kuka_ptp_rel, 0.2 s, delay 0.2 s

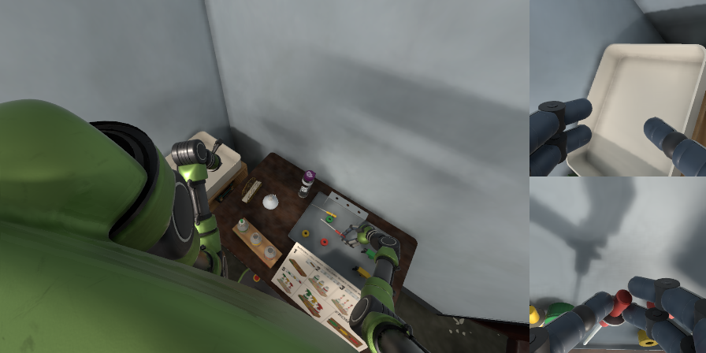R joints 12 9 56 54 -47 135, 509 -187 53, -10 47 -88, -98 -19 1, 8, tips 0 -12 145, 12 16 146, -12 10 147. L joints 40 -10 137 18 -106 46, 399 481 411, 46 63 -63, 14 -75 -65, 40, tips 0 29 145, 12 -28 146, -12 -27 147. Torso joints 803. Base. Camera 92 34 1043, 45 26 -86, 50 -87 0

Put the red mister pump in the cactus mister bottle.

R: PTP_REL {A1 -3.84, A2 -2.86, A3 7.87, A4 -4.58, A5 -2.46, A6 -0.99}
R: GRIP(0.0)
L: GRIP(39.8)
